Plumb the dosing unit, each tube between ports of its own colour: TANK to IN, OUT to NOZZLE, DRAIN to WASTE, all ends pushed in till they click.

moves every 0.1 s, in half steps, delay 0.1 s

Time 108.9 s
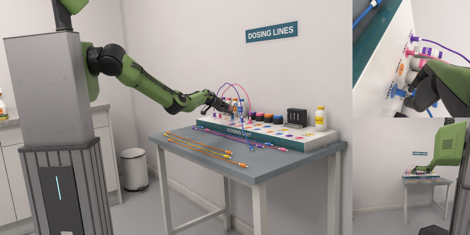C512 R570584667584554500498503600002t515534624i516560625m506543571r490540564e493549581

Rt500503500i500495500r500500501
R500500500t500503500i500496500
Rt500500501i500499500
Rt501512496i502487495m500500499r500500499
Rt503525489i505475488m500500497r500500497
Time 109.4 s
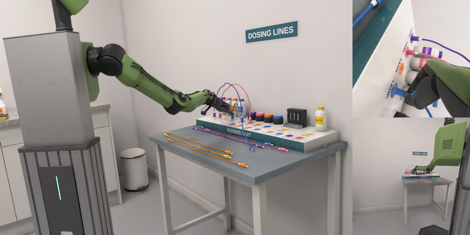C512 R571584667584554500498503600000t515536625i516556626m506543574r490540566e493549581

R500504500t504534483i507467481
R500508497i507468482m500500497r500500497
R500514497t504532484m500500497r500500497
R500520494t504529486i506471484m500500497
R500526494499500502500t503524489i505476488m500500497r500500497
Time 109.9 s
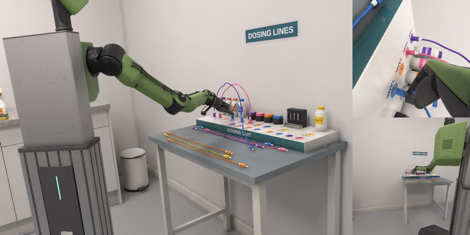C512 R571584667584554501498502600000t515539624i516553625m506543570r490540561e493549581

R501532493t503519493i504481492m500500497r500501497
R502536491496500502500t503514496i503486495r500501498
R501540490496500502500t503508498i502491497m500501499r500501500
R502544489t503507498i502492498m500500501r500500502
R504544490i501491497m500500502r500500503
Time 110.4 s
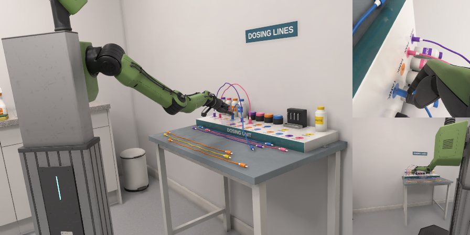C512 R570586666585553503496501600000t513538624i516555626m506544567r490541559e493550580

Rm500500503
Rr500500502
hold
hold
hold
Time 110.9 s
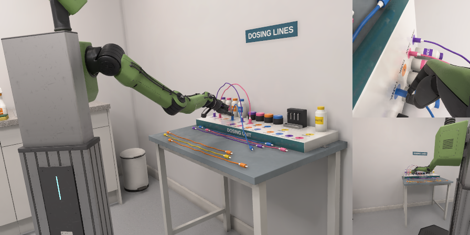C512 R570586666585553503496500600000t513539624i516555626m506544570r490541562e493550580

hold
hold
hold
R504516498
R503498503t502504499i501493498m500500501r500500501
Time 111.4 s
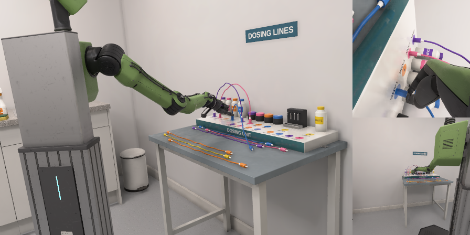C512 R570586666585553503496500600000t513539624i516556626m506544570r490541562e493550580

R502494504t502497500i500502499m500500502r500499503
R499496502t501491500i499509500m500499504r500499504
R489494498499500502500t500491500i499511500
R477494499t500492500i499510500m500500502
R469492499500498503500t500496500i499504500
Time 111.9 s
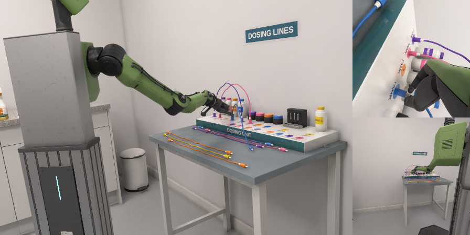C512 R569585666584554500498503600008t515530624i515563626m506543574r490540566e493551579

R463490497t500499500
R450480490500498503500
R443472477499502504500
R470474437499518510500
R508484397498536514500
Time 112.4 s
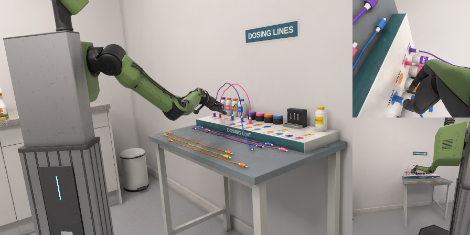C512 R557580663582557500498503600011t515528624i515565626m506544574r490540566e494555569

R526494374498550517500
R527496369500556516500
R524498370499558510500
R526502371499560507500
R527508372499562504500
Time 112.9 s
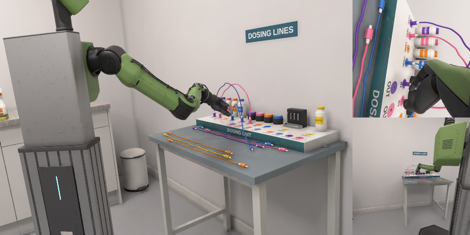C512 R562579630568566467540505592011t515528624i515565626m506544574r490540566e504548552

R527512375499562502500
R528516378498562499500
R528518381498562496500
R528520383497562495500
R527522385497562492500
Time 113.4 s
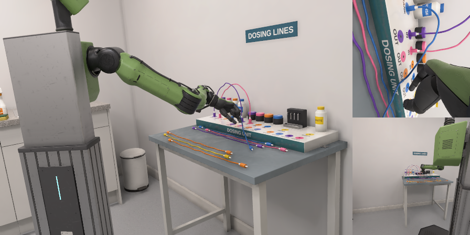C512 R568584599541565437581505558011t515528624i515565626m506544574r490540566e508543544

R524524388497560492500
R521524391495558490500
R516524394496556489500
R512524404496550489500
R506536436500530494500
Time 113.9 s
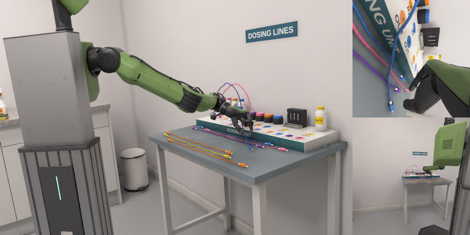C512 R572590570509561421600498510011t515528624i515565626m506544574r490540566e508542543

R501544472503510500500
R499534492
hold
hold
R499500502500500500500
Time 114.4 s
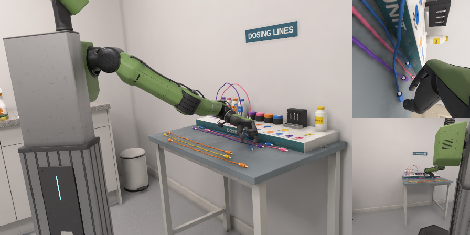C512 R572597564503562422600497501011t515528624i515565626m506544574r490540566e507544543

hold
hold
R498516493
R496530486503500500500
R496532486
R500520494502500501500
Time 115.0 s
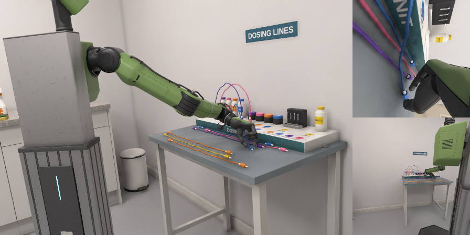C512 R572602562502563423600498501011t515528624i515565626m506544574r490540566e506546542

R501510498502500501500
R500504500
hold
hold
Rt501505500i501494500
hold
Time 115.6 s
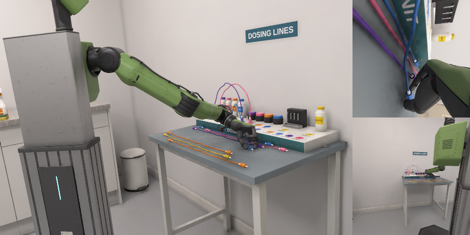C512 R572603562502564423600498501011t514529624i515565626m506544574r490540566e505546542

Rt501505500i501494500
Rt501505500i501494500
Rt501504500
Rt500502500i500497499
Rt501506498i501491497r500500499
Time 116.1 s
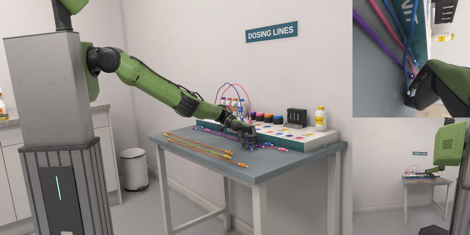C512 R572603562502564423600498501003t514534625i516560627m506544574r490540566e505546542

Rt502512496i503485495m500500497r500500497
Rt502516494i503483493
Rt502517494i503482493m500500497r500500497
Rt502516494m500500497r500500497
Rt501511497i502488496m500500497
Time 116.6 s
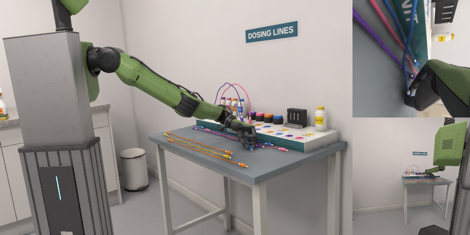C512 R572603562502564423600498501001t515535624i516558626m506544571r490540562e505546542

Rt502513496i503486495m500500497r500500497
Rt502515495i503484494m500500497r500501497
Rt502517494i503483493m500500497
R500490503498500499500m500500497r500501497
R500466503495502496500m500500497r500501498
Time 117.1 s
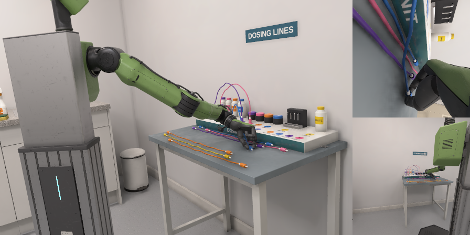C512 R572602562502563423600498501001t515535624i516558625m506544566r490541558e505546542

R511440518502508489500t502514495i502486495m500500497r500501498
R525424544520514477500t501509497i501491497r500501499
R538422563535518469500t501507498i501493498m500501499r500501499
R539430564541520469500r500501500
R538444557542520470500
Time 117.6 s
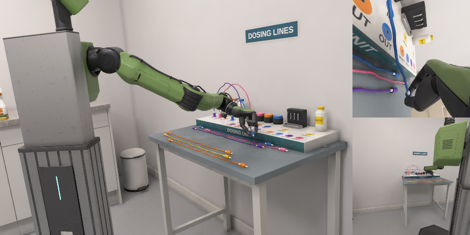C512 R578586573507576436597480486003t514534624i516558626m506545563r490543556e510539547

R534456552544520472500t502509497i502490497
R531468549546518472500t502511497i502488496
R530476551546518472500t502513496i502487495
R529482549547516474500t502514495i502485494
R529482549547516474500t502516495i503484494
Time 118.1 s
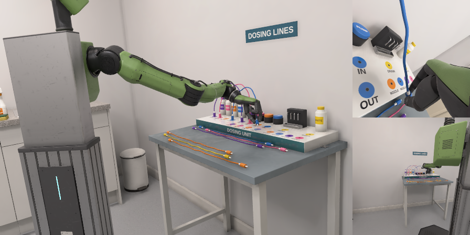C512 R587578588519593468586469460002t515534624i516558625m506545563r490543556e511536553

R528484546548516476500t502517494i503484494
R528482544549518474500r500500499
R528486541548516476500
R529490539548516476500t502514496i502486495m500500499
R528500535550514477500t502516495i502484494
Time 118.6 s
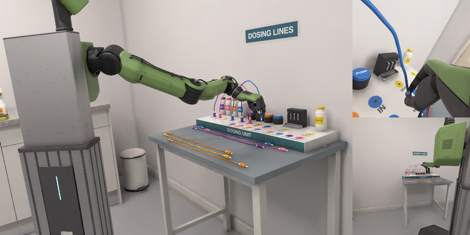C512 R596575600537593504572474435002t515535624i517558626m506545563r490543555e511535557

R526506534551514478500t502514496i502486495
R523518528548512481500t502512496i501487495
R523526525547510486500t501507498i500492498
R521538521538506493500t502508497i501491497
R521546516523498501500t502507498i501492498m500500501r500500501
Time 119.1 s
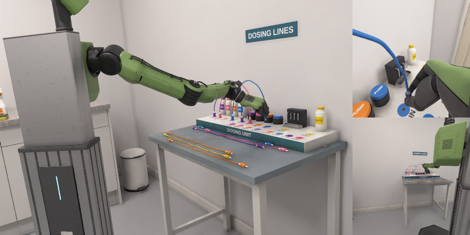C512 R602579609551578536562495422003t515534624i516558626m506545562r490543555e510537559

R515540510510494504500t502508498i502491497
R507520504t501510497i501490496
Rt501509498i501491497
R498498499t501508498i501493498
hold
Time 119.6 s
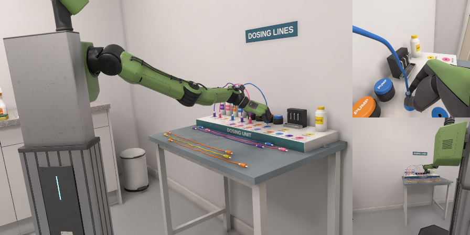C512 R604585610549577541564499423003t515534624i516558626m507545563r490543556e509538562

hold
R500504500499500502500i501492497
R500506500499498502500
R500508500499496502500
R500508500
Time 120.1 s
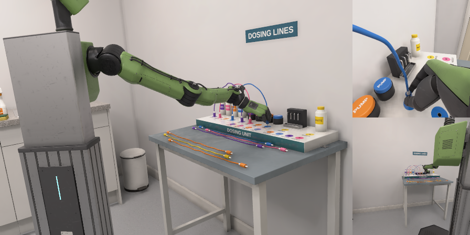C512 R604586610548578541565499424003t515534624i516558625m507545563r490543556e509538562

R498508499
R497508500500498500500
hold
R500504500i501491497
Rt501510497i502490497
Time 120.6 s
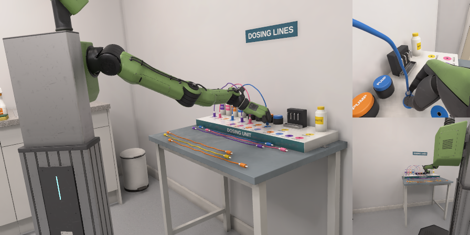C512 R604587610547578541566499425003t515534624i516558625m507545563r490543556e509539562

Rt501512496i502488496
Rt501514495i502486495
Rt501515495i502485495
Rt501517494i503483494
Rm500500499r500500499
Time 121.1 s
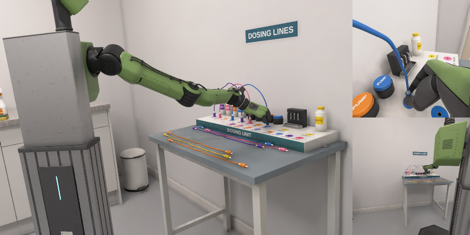C512 R604587610547578541566499425002t516535624i516558626m507545563r490543556e509538562

Rt502520492i504479491
R500508500500498500500t503527488i505473487
R500512500500496500500t503528488i505472486
R500516500500496500500
R499518502499496502500
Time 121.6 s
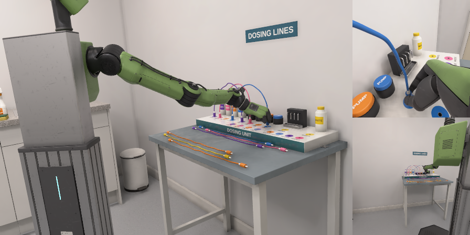C512 R605587610547577542568499427001t516535624i516558625m507545562r490543555e508539562

R499518502
hold
hold
R497512500t502526488i505473487
R497508500t500513496i502486495
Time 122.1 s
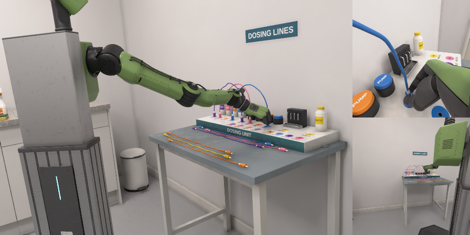C512 R605588610547578543569499427001t516535624i516558625m507545562r490543555e508539562

R498502499497500500500t500499500i499500500
R500500500t500498500i499501500
R500498500500502500500t501497500i500503500
R497492500502506501500t500497500i499503500
R493484499502510501500t500496500i500505499m500499503r500499503
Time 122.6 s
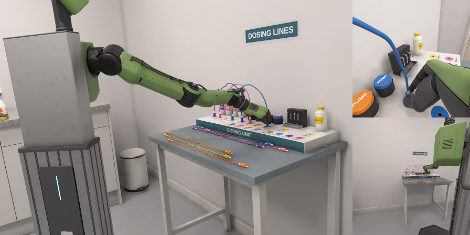C512 R604587610547578541567498426006t516532624i515561626m507545562r490543555e508539562

R493480499502512501500t499497500m500499504r500499505
R491482498502510501500m500499508r500499505
R496488499m500500505r500499505
R498496499500502500500m500500503r500499505
Rm500500502r500499505
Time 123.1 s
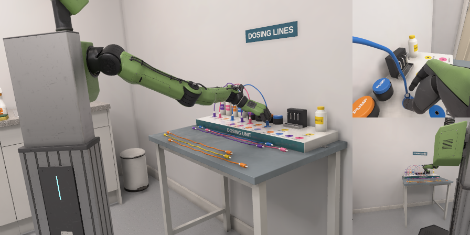C512 R603584610549578539562499422010t515529624i516565625m507544569r490541562e509538562

hold
Rt500503500i500498500m500500505
R503500503500498500500t500504500
R507500504500496500500i500497500
R506500502500496500500t500503500i500497500
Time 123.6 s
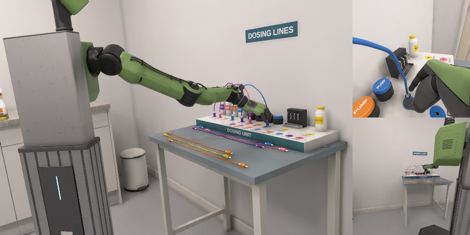C512 R604584610549578539563500423006t515532624i516563625m507544574r490541566e509538562

Rt500503500
R500498500i500497500
Rt500503500i500497500
Rt500503500
R500500500i500497500
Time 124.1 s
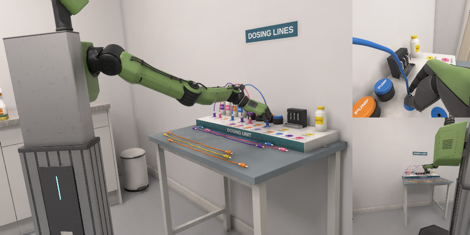C512 R604584610548578540564499423000t515536624i516559625m507544575r490541566e509538562

R502502501t499503500i500497500
R502502501500498500500t499503500i500497500
R502508501500496500500t500501500i501496500
R501512498t501510496i502489496m500500498r500500499
R500518497500498500500t502523490i504477490m500500497r500500497
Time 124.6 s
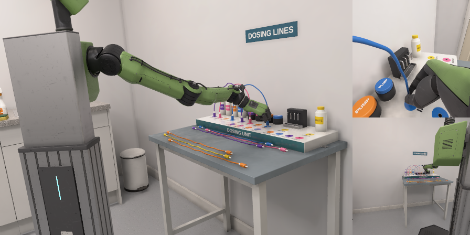C512 R605585610548578541565500424000t516538624i516556625m507544574r490541566e509538563

R498522499500496500500t503533483i506469482
R497526497499496502500t503532484i506470483m500500497r500500497
R497530497497496503500i505470483m500500497r500500497
R497536497497496503500m500500497
R497540497m500500497r500500497
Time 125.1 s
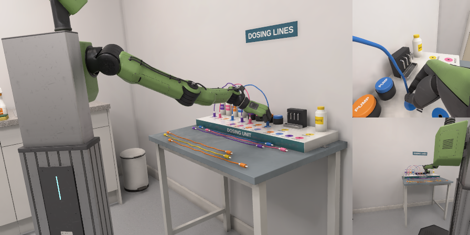C512 R605585610548577543568499427000t517540623i517554625m507544569r490541561e509538562

R497540497
Rm500500497r500501497
hold
Rm500500497r500501498
hold
Rm500501497r500501499
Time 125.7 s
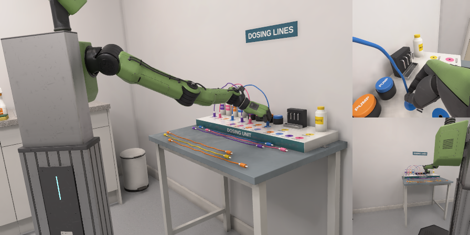C512 R605586610548576544568499427000t518540623i517554625m507544564r490542557e509538562

hold
R494544500498498506500
R493550502498496506500
hold
R507510504499500502500
hold
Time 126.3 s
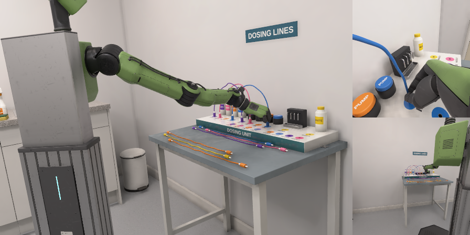C512 R605586610547577543569499427000t517540623i517554624m507545563r490543556e509538562

hold
hold
hold
R500510500t503530485i506472485
R497508500498502499500t501518492i503483492m500499503r500499502
R497506500t499500499i500500499m500499504r500499505
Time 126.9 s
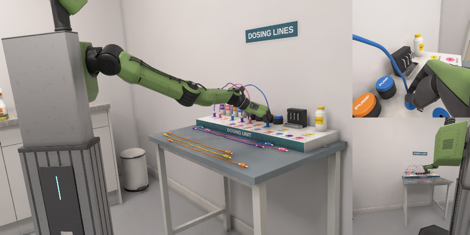C512 R605586610548577543569498427000t516540623i516554625m507545563r490543556e509539561

Rt499490501i499510501m499499510r500499505
R491504498500508503500t499488501i499511501r500499506
R486502495500514506500t498488501i498511501r500499505
R490498496500512506500t499494500m500500502r500499504
Rt500499500i500501500m500500502
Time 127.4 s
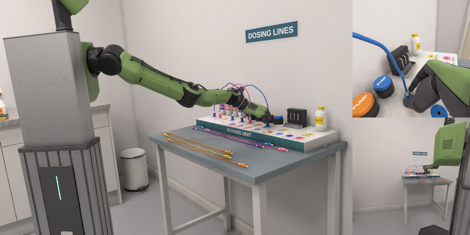C512 R603586610549578540564500423012t515528624i515566625m506544573r490541564e508539562

Rt500502500i500498500
Rm500500501
Rt500501500i500499500
R505500504500496500500
R509500505500494500500
hold
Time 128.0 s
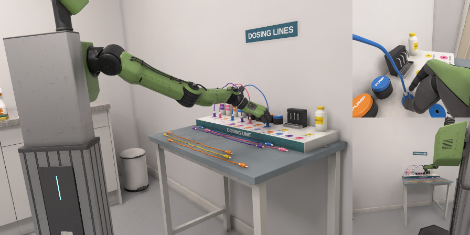C512 R604586610548578540564500423010t515529624i515565625m506544574r490540566e509538563

R500498497
R491496492498502496500
R482494487497504495500
R473492482495504493500
R469488478494506492500
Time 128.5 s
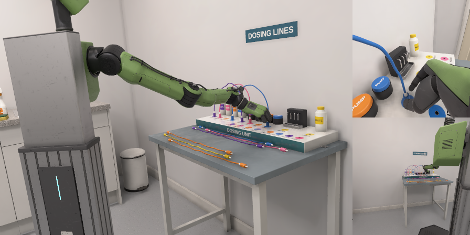C512 R602586608550578538563497423010t515529624i515565625m506544574r490540566e509540557

R460482473492506491500
R450476478491504489500
R440476514494490492500
R433484558496474499500
R429488587496462502500
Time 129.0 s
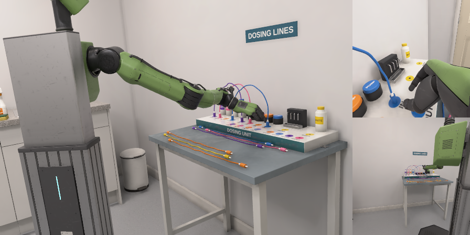C512 R590581607556575535564487424010t515529624i515565625m506544574r490540566e509540546

R428492597496456505500
R425492597497454503500
R425492594497454503500
R424490596499454502500
R422492594499456502500
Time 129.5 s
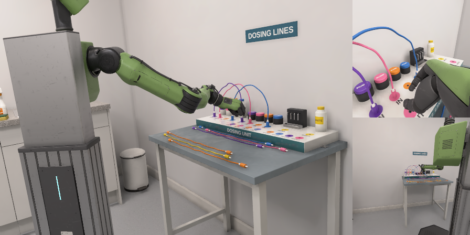C512 R570578631537578550588487454010t515529624i515565625m506544574r490540566e506545548

R421492593500456500500
R419492592500458500500
R418494590500458497500
R415496590500458497500
R418498585500462497500
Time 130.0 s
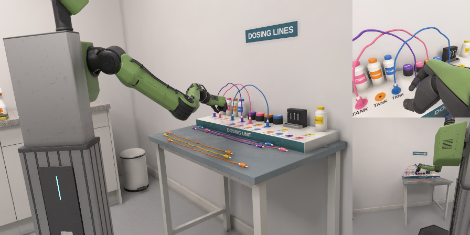C512 R549576655517578560599486491010t515529624i515565625m506544574r490540566e498553557

R423496579501466496500
R436496564501472496500
R452498546501480496500
R473500524501490498500
hold
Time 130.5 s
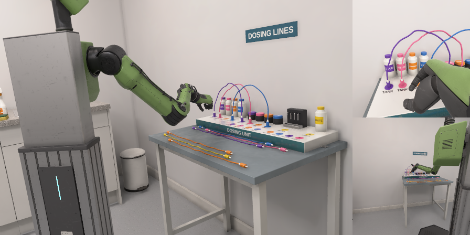C512 R533575671504578562597483515010t515529624i515565625m506544574r490540566e491559566

hold
hold
B496500498
B486500492
B470500483
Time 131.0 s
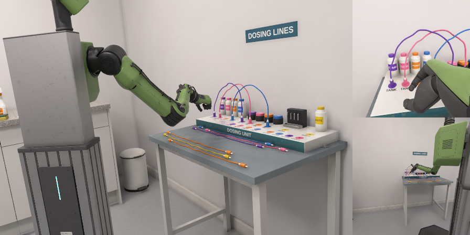C512 R533576669504578562597483515010t515529624i515565625m506544574r490540566e491559563

B456501474
R501494490 B445502468
B440502466
B440502468
B446501470
